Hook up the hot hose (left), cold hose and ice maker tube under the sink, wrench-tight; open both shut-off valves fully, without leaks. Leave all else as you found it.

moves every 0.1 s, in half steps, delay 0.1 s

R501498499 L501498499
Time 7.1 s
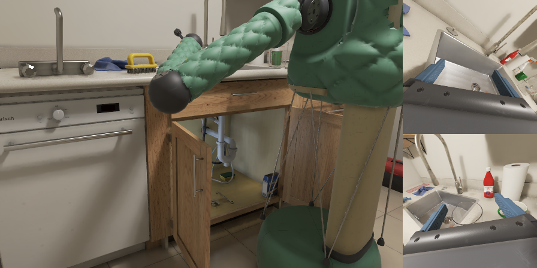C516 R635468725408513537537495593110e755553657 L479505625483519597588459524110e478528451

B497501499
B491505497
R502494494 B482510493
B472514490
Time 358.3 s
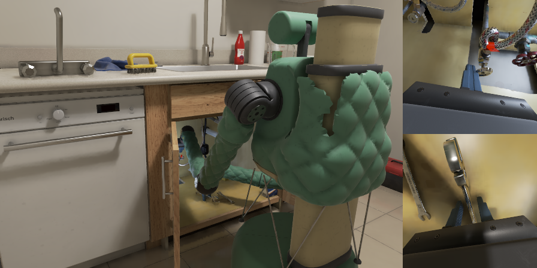C516 R509725663506600495427501432034e623671619 L463670731474579556408498461000e507657581

L479498515500496500500
L472496509500494500500
L467496496500492500500
L465496488500490500500
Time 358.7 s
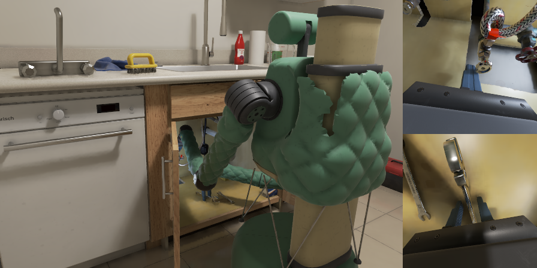C516 R509725663506600495427501432034e623671619 L459670734473579555409498458000e506654585

L468498483500490500500
L472500481500490500500
L477500477500490500500
L483500474500492500500
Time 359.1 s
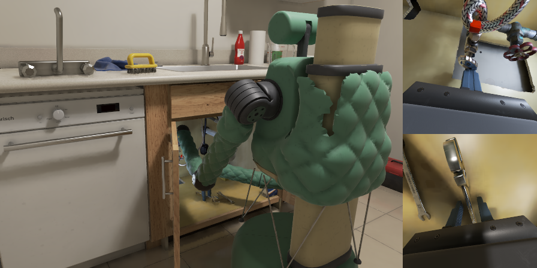C516 R509725663506600495427501432034e623671619 L452670731469579553413498452000e504654584

L494500471499494502500
L504498470
L513498471500498500500
L520498470
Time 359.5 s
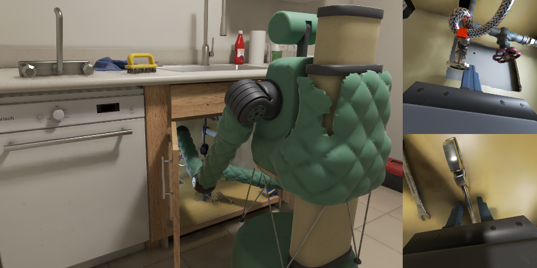C516 R509725663506600495427501432034e623671619 L451670726466579552415498448000e505656581

L525498471
L524500472
L523498474500502500500
L524496479500504500500
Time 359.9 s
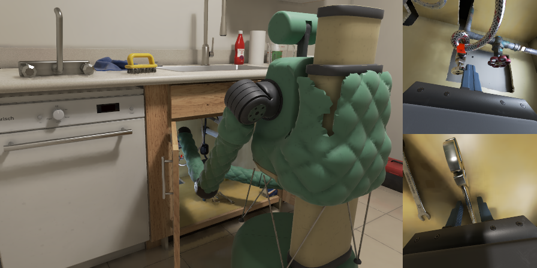C516 R509725663506600495427501432034e623671619 L455671720467579552415498448000e507660576

L530496490500508500500
L535498500500510500500
L538498507500512500500
L540496515498514499500
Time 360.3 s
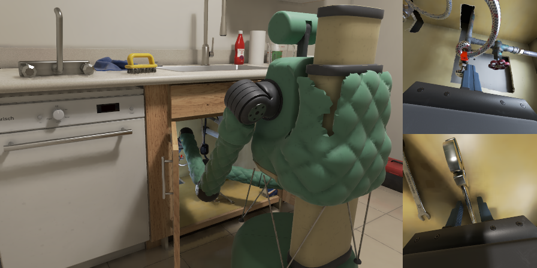C516 R509725663506600495427501432034e623671619 L459671718468579553413497451000e508662572

L535494523501514498500
L525492524501512498500
L514492527
L503492530502506501500
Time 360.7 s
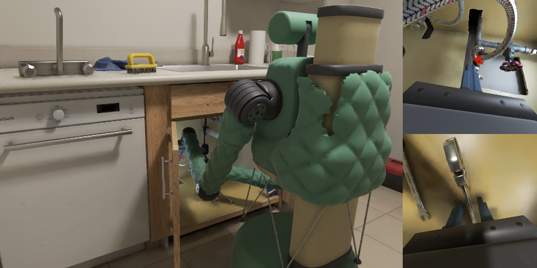C516 R509725663506600495427501432034e623671619 L465671722473580554409498459000e509661574

L495492535
L488492535
L485492533503502499500
L488496528
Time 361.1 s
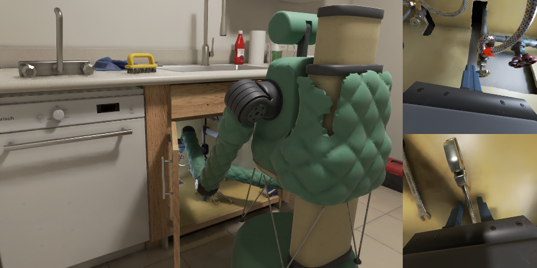C516 R509725663506600495427501432034e623671619 L464670728474579555408497461000e508658579

L487496525
L482496522502498501500
L476498513502496501500
L472496509500494500500
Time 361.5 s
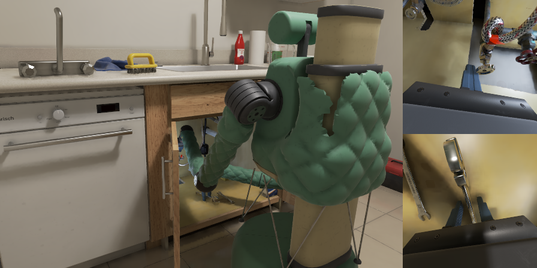C516 R509725663506600495427501432034e623671619 L462670733474579556408498460000e506655583

L477496503
L489498498
hold
hold
L488498493499496502500
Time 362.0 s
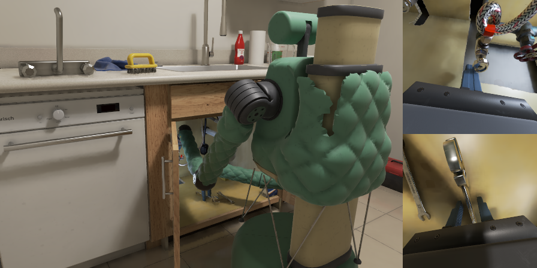C516 R509725663506600495427501432034e623671619 L458670734473579555409498458000e505653585

L477498488499490502500
L469500481500488500500
L473500479500490500500
L478500475500492500500
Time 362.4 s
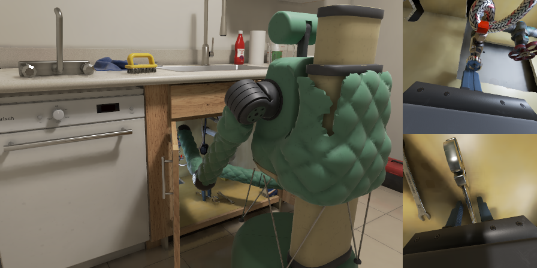C516 R509725663506600495427501432034e623671619 L454670732470579554411498454000e505653585

L486500473500492500500
L497500470500494500500
L504498470e499514478
L514498469e501516475
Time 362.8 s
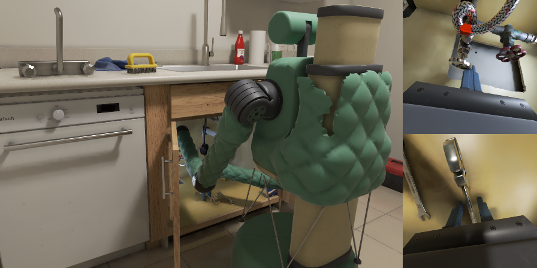C516 R509725663506600495427501432034e623671619 L451670728467579552414498449000e505655582

L521498469e507516476
L525500471e512516477
L524500472e511516478
L524498475
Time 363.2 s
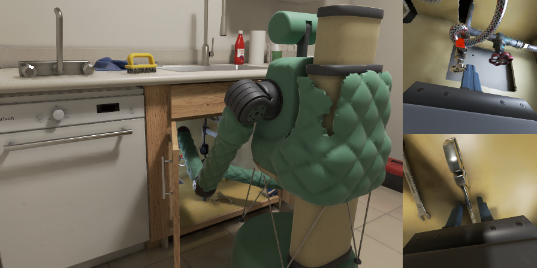C516 R509725663506600495427501432034e623671619 L453670722467579552414498448000e505659576

L526496481500504500500
L530496493500508500500
L535496500500510500500
L539496509500512500500
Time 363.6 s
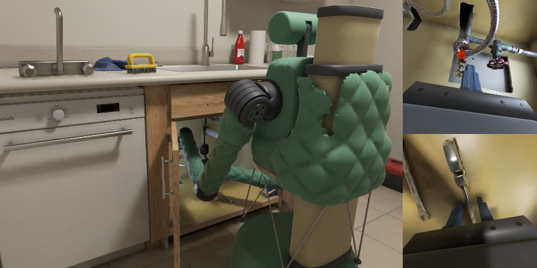C516 R509725663506600495427501432034e623672619 L457670718468579553413498450000e507662572

L539496517501512498500
L535494523501512498500
L524492526500512500500
L511492528500510500500
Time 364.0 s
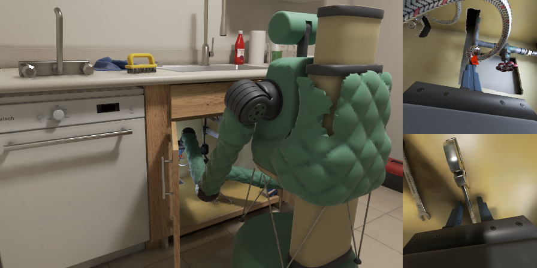C516 R509725663506600495427501432034e623672619 L464671720472579555410498456000e508662573

L503492530
L494494534
L487492534
L484494530502502501500
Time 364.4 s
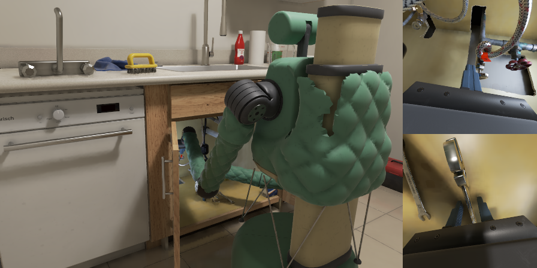C516 R509725663506600495427501432034e623672619 L465671726474579555408498460000e508659577

L488496528
L486496524
L482496522500498500500
L476498513500496500500
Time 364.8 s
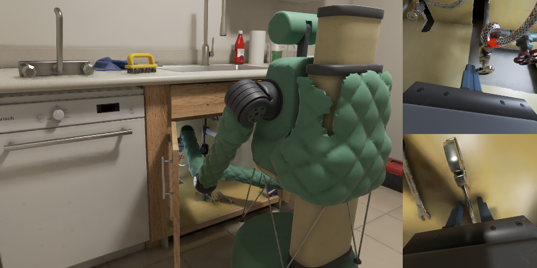C516 R509725663506600495427501432034e623672619 L463670732474579556408498461000e506655582

L469496505502494501500
L466498494502490501500
L466498487500490500500
L468498483500490500500
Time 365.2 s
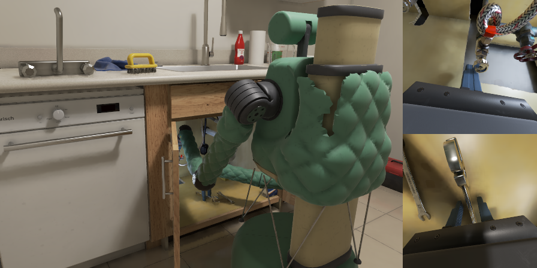C516 R509725663506600495427501432034e623672619 L458670734472579555410498457000e504654585

L472498481500490500500
L479500476500490500500
L486498473500492500500
L493500481
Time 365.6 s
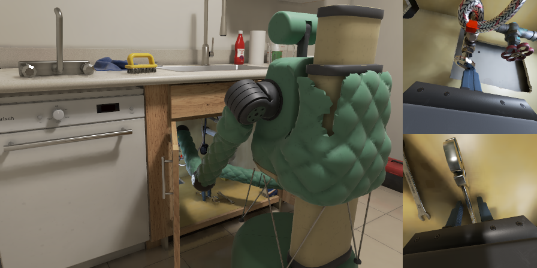C516 R509725663506600495427501432034e623672619 L452670730468579553413498451000e503654583

L498498492
L499498495499500502500
hold
hold
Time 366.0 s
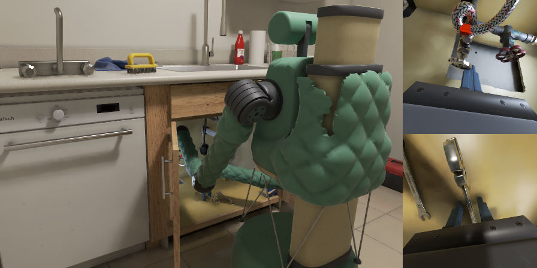C516 R509725663506600495427501432034e623672619 L451670728467579552414498449000e504655582

L502498489
L503498483500498500500
L505498484
hold
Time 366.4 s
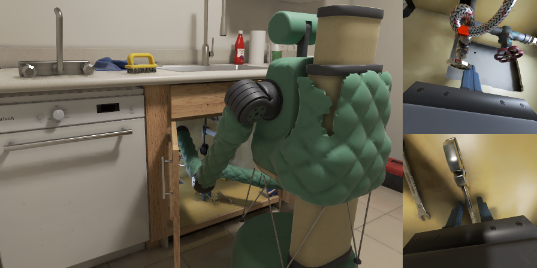C516 R509725663506600495427501432034e623672619 L451670727467579552414498448000e504656581

hold
hold
L508500486
L511500481
L514500476
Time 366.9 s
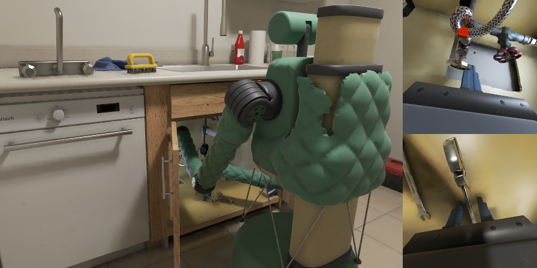C516 R509725663506600495427501432034e623672619 L451670727466578552415498448000e504656581

L518500474
L518500474
hold
hold
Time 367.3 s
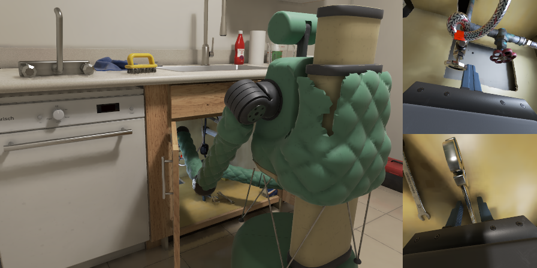C516 R509725663506600495427501432034e623672619 L451670724465578552415498447000e505658578

hold
L503494495
L495488490
L493468489
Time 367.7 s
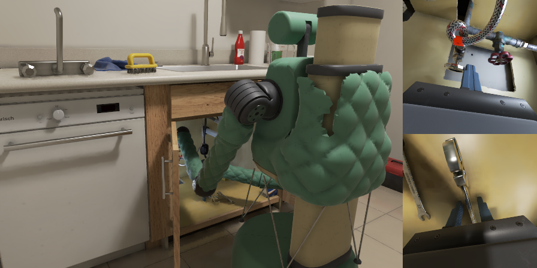C516 R509725663506600495427501432034e623672619 L451670723466578552415498447000e505658577

L495452490500502500500
L507462476502504501500
L521482454503508502500
L535494426506512506500
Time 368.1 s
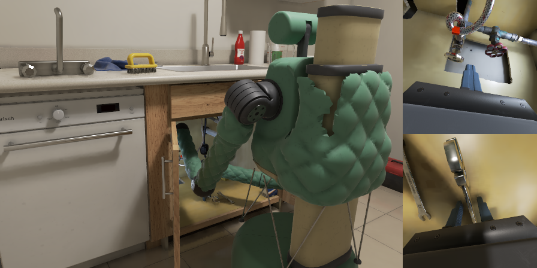C516 R510725663506600495427501432034e623672619 L451663720467578553414498449000e503658576

L543494409509514508500
L548498398512514507500
L546502397512514507500
L545510399512512503500
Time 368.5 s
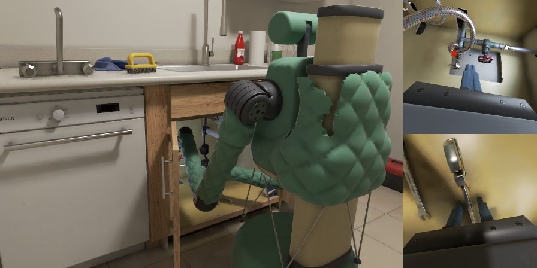C516 R509725663506600495427501432034e623672619 L459663702469573560410497457000e506668556

L546516397513508501500
L544522400516506500500
L543526398517504499500
L539524400517504499500
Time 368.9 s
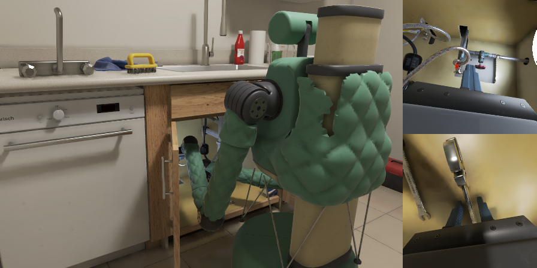C516 R509725663506600495427501432034e623672619 L469666681472567569407499463000e512676530

L540522398514504499510
L542516395512502500508
L541508397510502503512
L541500397506502506500
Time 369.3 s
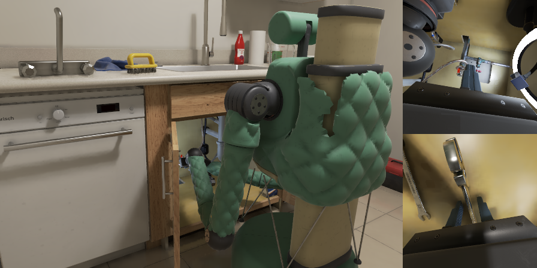C516 R509725663506600495427501432034e623672619 L478671660474559576406503465006e521679503

L542494392502502508513
L540488395500502507500
R500496500500500500496 L540488395499502509507
R500486500 L542488395499502509500
